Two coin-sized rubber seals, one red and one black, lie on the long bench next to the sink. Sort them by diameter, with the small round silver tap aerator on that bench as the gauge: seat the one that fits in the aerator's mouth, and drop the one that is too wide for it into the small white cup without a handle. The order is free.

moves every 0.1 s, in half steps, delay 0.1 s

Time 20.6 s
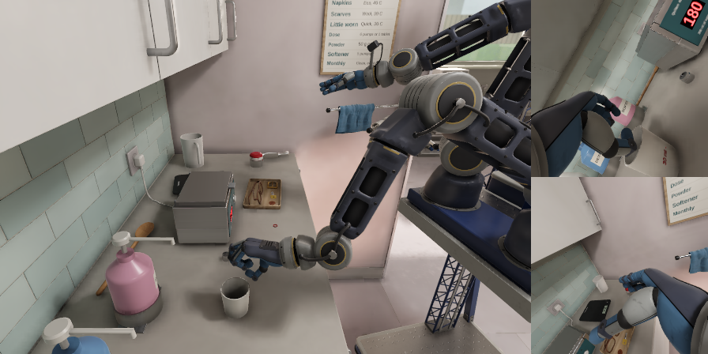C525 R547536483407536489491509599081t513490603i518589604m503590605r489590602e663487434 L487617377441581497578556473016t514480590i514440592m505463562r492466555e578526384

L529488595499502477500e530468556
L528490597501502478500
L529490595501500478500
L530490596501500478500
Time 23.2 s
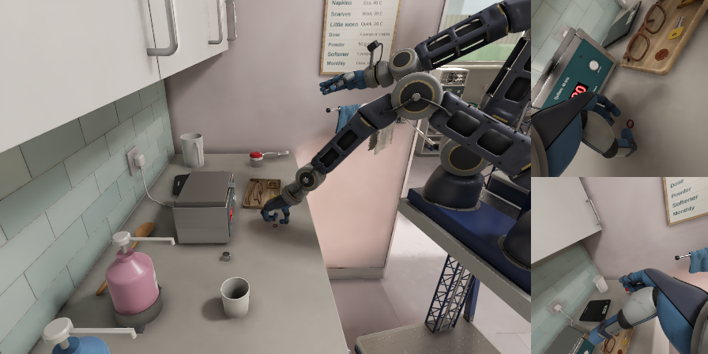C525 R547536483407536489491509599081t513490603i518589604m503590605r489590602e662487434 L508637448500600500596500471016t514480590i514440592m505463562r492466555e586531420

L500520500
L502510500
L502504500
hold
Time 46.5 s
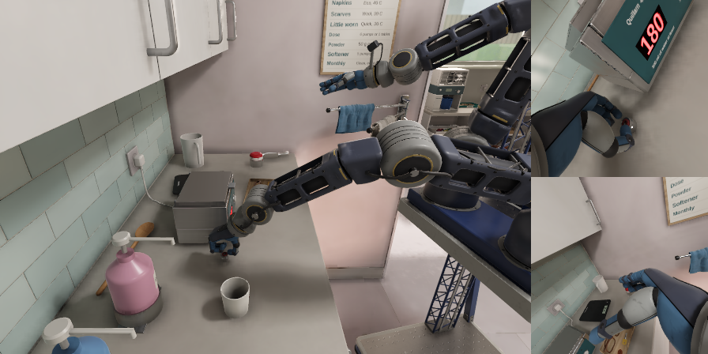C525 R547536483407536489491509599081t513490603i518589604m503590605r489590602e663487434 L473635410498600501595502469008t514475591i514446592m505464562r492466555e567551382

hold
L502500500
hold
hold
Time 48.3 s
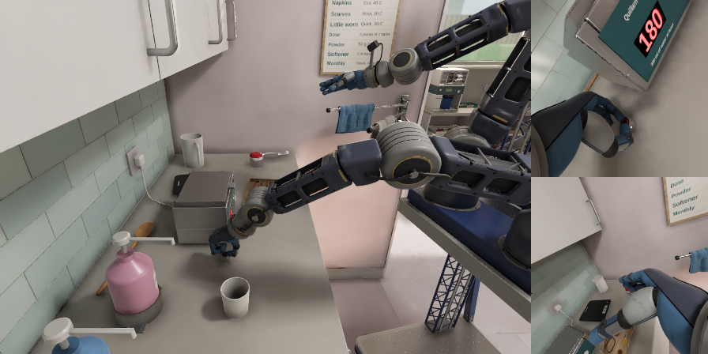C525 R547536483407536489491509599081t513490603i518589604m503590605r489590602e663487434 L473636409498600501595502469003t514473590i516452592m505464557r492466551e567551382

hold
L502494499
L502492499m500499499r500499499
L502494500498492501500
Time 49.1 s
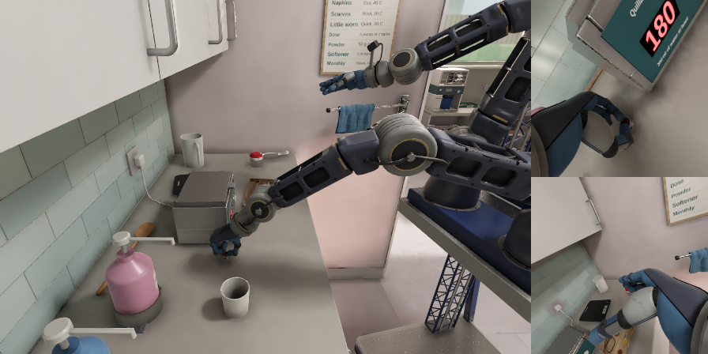C525 R547536483407536489491509599081t513490603i518589604m503590605r489590602e663487434 L473636409496600499599503484003t514473590i516452592m505463554r492465549e568548389

L502496499495470505500
L502496500497478505500
L502498500499486504500
L502498499
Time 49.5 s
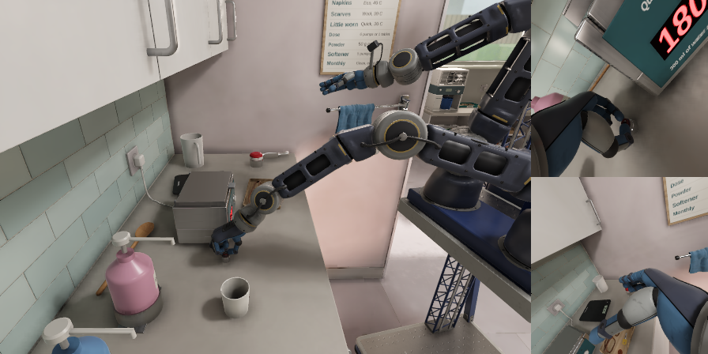C525 R547536483407536489491509599081t513490603i518589604m503590605r489590602e663487434 L473635409493600495600507504003t514473590i516452592m505463554r492465549e571548403

hold
hold
L502498500
hold
L502500499498496500500
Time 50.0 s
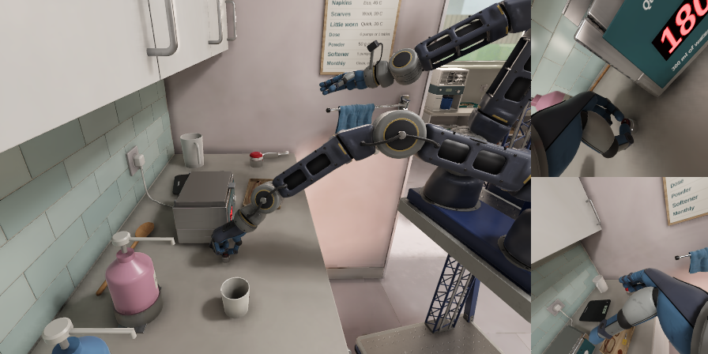C525 R547536483407536489491509599081t513490603i518589604m503590605r489590602e663487434 L473635409493600495600507505003t514473590i516452592m505463554r492465549e572548405

L502502499499490498500
L502500499499488498500
L500498498498490500500
L502498499500494500500
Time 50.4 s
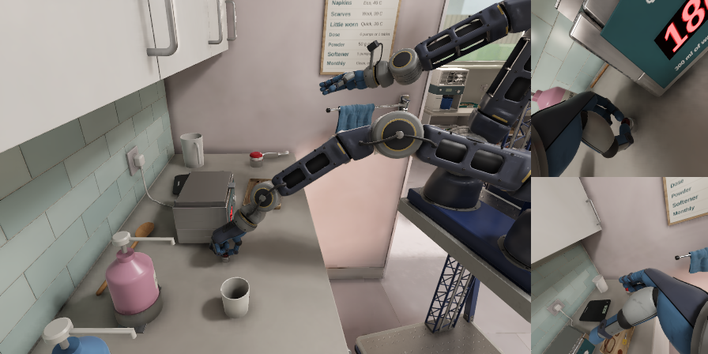C525 R547536483407536489491509599081t513490603i518589604m503590605r489590602e663487434 L473636408495600494599506512003t514473590i516452592m505463554r492465549e572550408

hold
L502498499
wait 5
L500500500
hold
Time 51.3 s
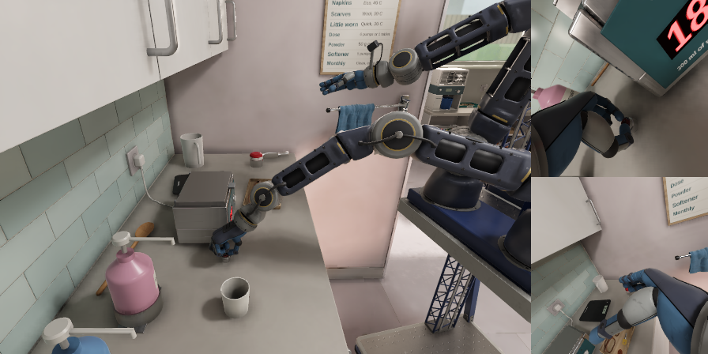C525 R547536483407536489491509599081t513490603i518589604m503590605r489590602e663487434 L473636408495600494599506514003t514473590i516452592m505463554r492465549e572550409

L502500499
hold
hold
hold
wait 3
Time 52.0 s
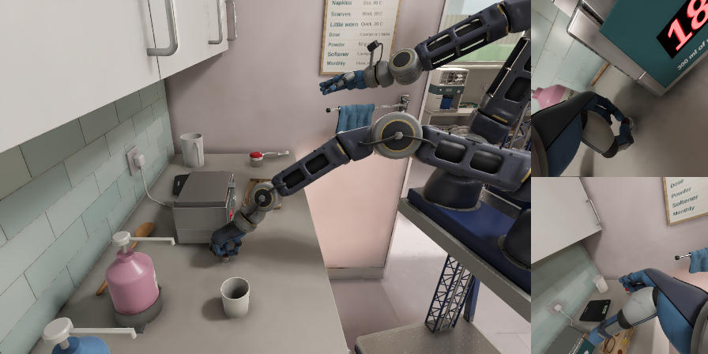C525 R547536483407536489491509599081t513490603i518589604m503590605r489590602e663487434 L473636408495600494599506514003t514473590i516452592m505463554r492465549e572551409

Lt501496499i500505498r500499499
hold
Li500504498
Lt500498499i500501499
Lt500501500i500499500r500501501
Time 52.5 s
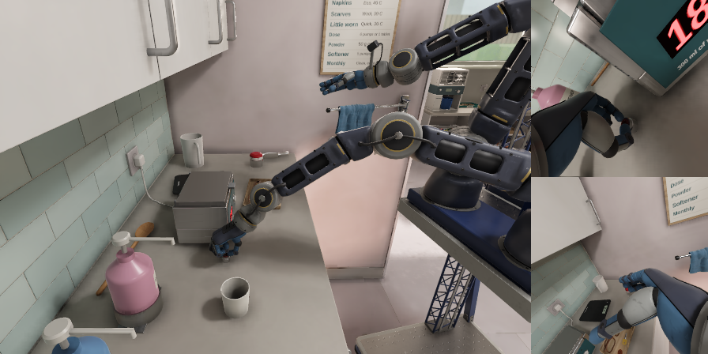C525 R547536483407536489491509599081t513490603i518589604m503590605r489590602e663487434 L473636408495600494599506514004t515473591i515452592m505463554r492464548e572551409

Lt500503500i500496500
Lt500504500i500496500
Li500496500
L502496500
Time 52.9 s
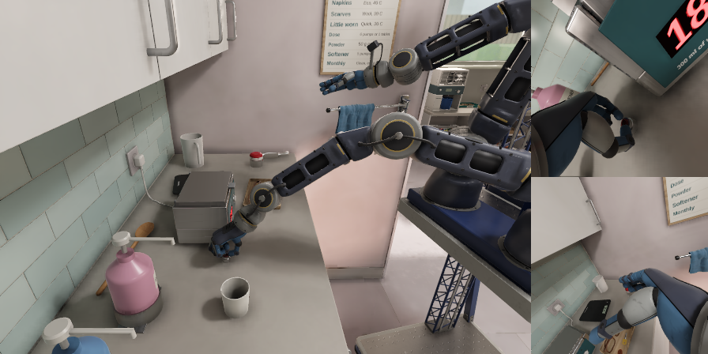C525 R547536483407536489491509599081t513490603i518589604m503590605r489590602e663487434 L473636408495600494599506514008t515476591i515449592m505463554r492465549e572551409

L502494500
L502490500499500504500t500499500i500498500m500500502r500500501
L508490502501500513500t500498500m500501504r500501504
L516492504503500523500m500501506r500501505
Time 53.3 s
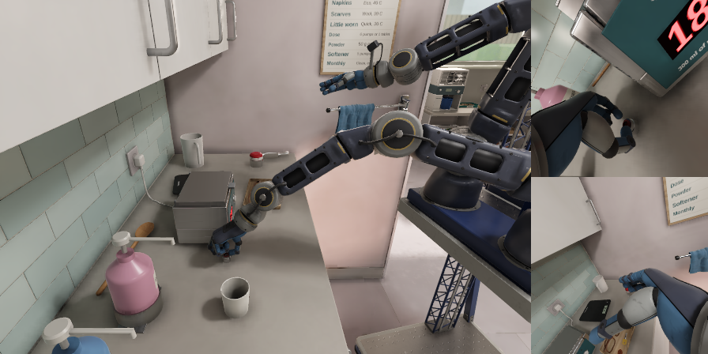C525 R547536483407536489491509599081t513490603i518589604m503590605r489590602e663487434 L473635408493600494599508514009t514477591i515447592m505463555r492465549e572550409

L520496503503500530500i499500500m500500505
L520500503503502530500m500500504r500500503
L515500499502502519500
L508500500500500508500
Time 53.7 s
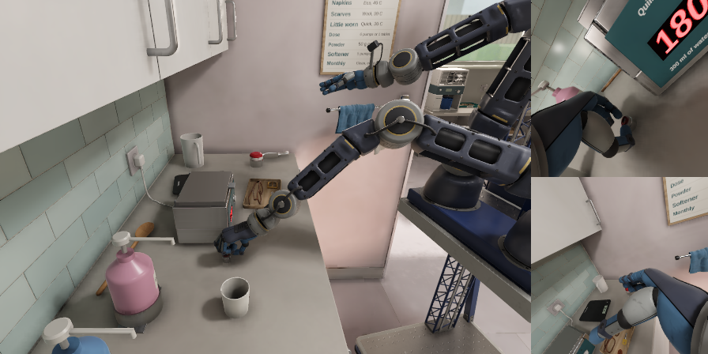C525 R547536483407536489491509599081t513490603i518589604m503590605r489590602e663487434 L476635409473596496595527513008t515475591i515446592m505463561r492466554e577548419

hold
L502498500500500502500
hold
hold
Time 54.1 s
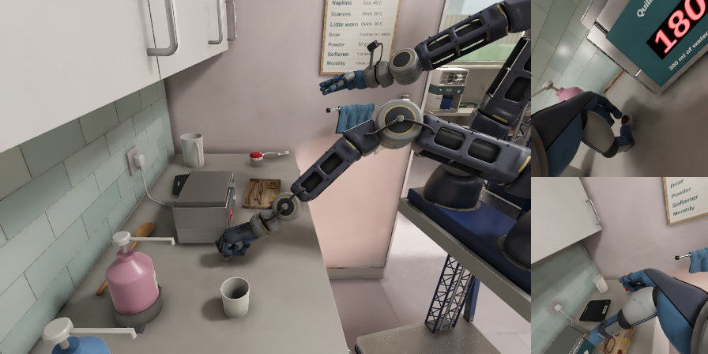C525 R547536483407536489491509599081t513490603i518589604m503590605r489590602e663487434 L476635409471596496595529513008t515475591i515446592m505464562r492466555e578548422

L502500499500514502500
L503500497499530504500e482478446
L504500493501536504500
L503502497501536504500
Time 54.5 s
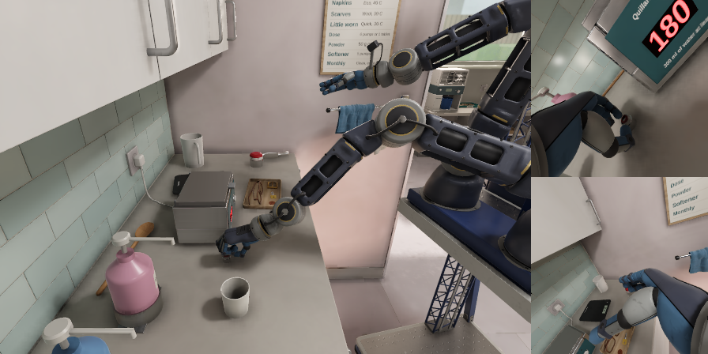C525 R547537483407536489491509599081t513490603i518589604m503590605r489590602e663487434 L476636409469595500595531500008t515475591i515446592m505464562r492466555e576546416

L501500496501534504500
L503502497501530504500
L503502497501520502500
L502504500
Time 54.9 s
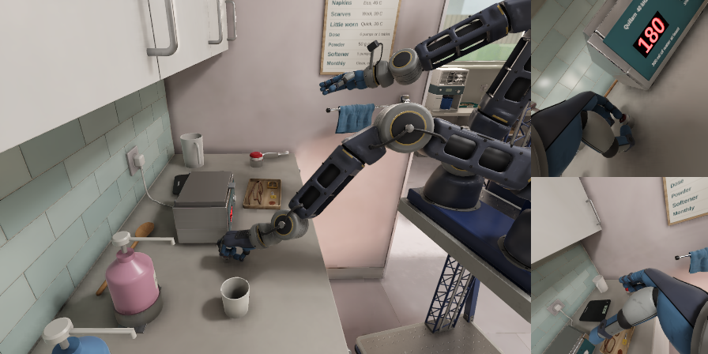C525 R547536483407536489491509599081t513490603i518589604m503590605r489590602e663487434 L476636408467594508591534478008t515475591i515446592m505464562r492466555e572544402

L502504500500502500500
L502504500
L502504499
hold
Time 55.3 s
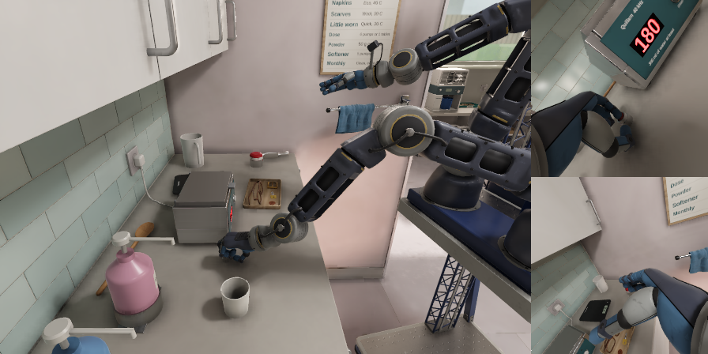C525 R547536483407536489491509599081t513490603i518589604m503590605r489590602e663487434 L476637408467594509591534476008t515475591i515446592m505464562r492466555e571544400

L502502499
hold
Li500501500
hold
Lt500496500
Li500501500
L500500500t500496500i500501500
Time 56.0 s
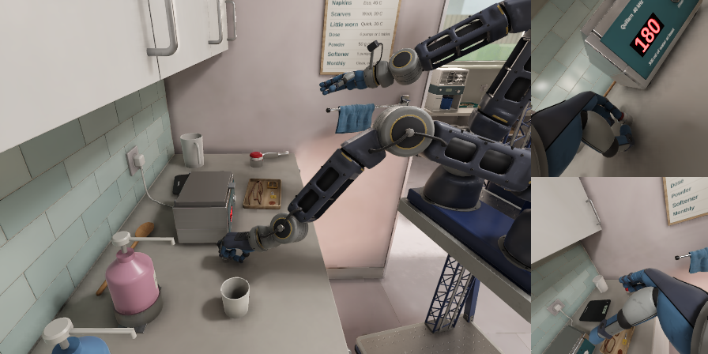C525 R547536483407536489491509599081t513490603i518589604m503590605r489590602e663487434 L476637408467594509591534476006t515474591i515446592m505464562r492466555e571545399

Li500500499
L500500500i500499500
Lt500498500
L500498500t500498500
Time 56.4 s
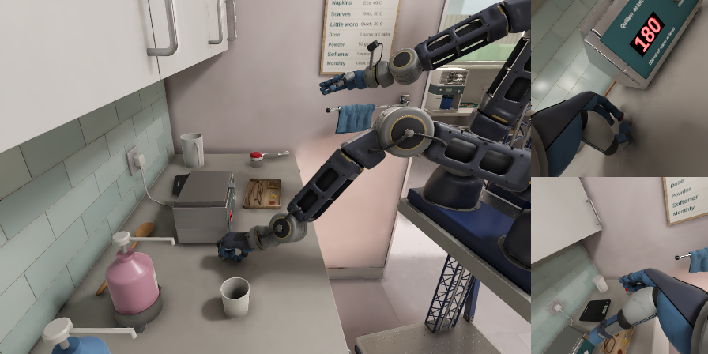C525 R547536483407536489491509599081t513490603i518589604m503590605r489590602e663487434 L476638408467594509591534476004t515471591i515446591m505464562r492466555e571545399

Lt500497500
L502500500t500497500
hold
Lt500497500
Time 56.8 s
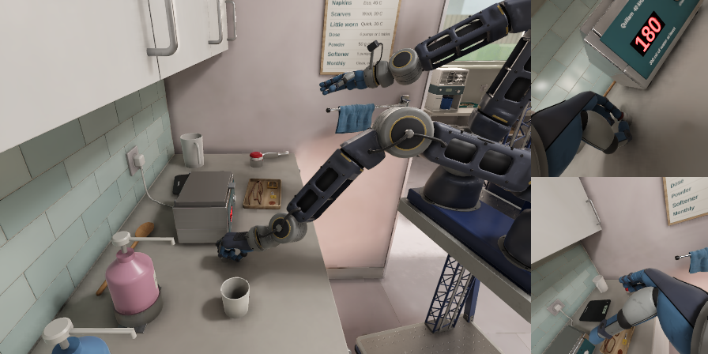C525 R547536483407536489491509599081t513490603i518589604m503590605r489590602e663487434 L476638408467594509591534476000t515467591i515445591m505464562r492466555e571545399

L502502500
hold
L502504499t500497500
L502506499t500500499i500501500
Lt501498497i501505499m500500498r500500499
Lt500499497i500504499m500500497r500500498
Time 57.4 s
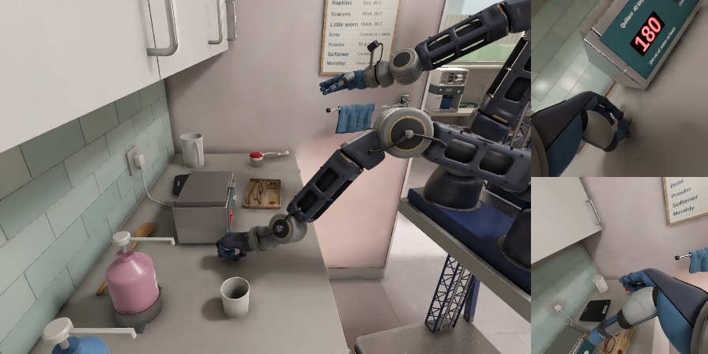C525 R547536483407536489491509599081t513490603i518589604m503590605r489590602e663487434 L475638408467594509591534476000t515465591i515445591m505464562r492466555e571545399

L504506499t500498498i500505499
Lt500498499i500504499m500500497r500500498
Lt501497499i501504499m500500497r500500498
L502504500t501497499i501504499r500500498
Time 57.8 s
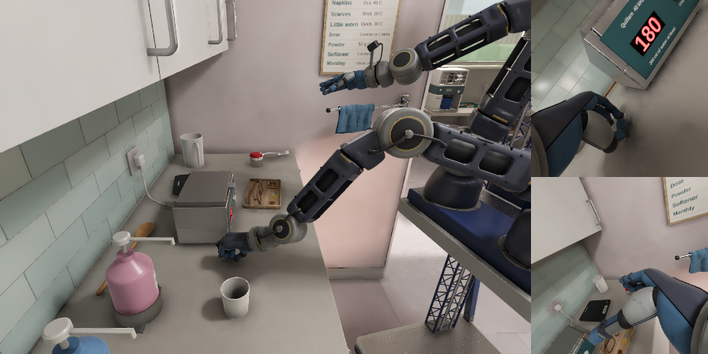C525 R547536483407536489491509599081t513490603i518589604m503590605r489590602e662487434 L476638408467594509591534476000t515464588i515448590m506464559r492466553e571545399

L502504500t501496499i501505499m500500498r500500498
Lt501495498i501506498m500500498r500500498
Lr500500498
Lt501494497i501507497m500499498r500499498
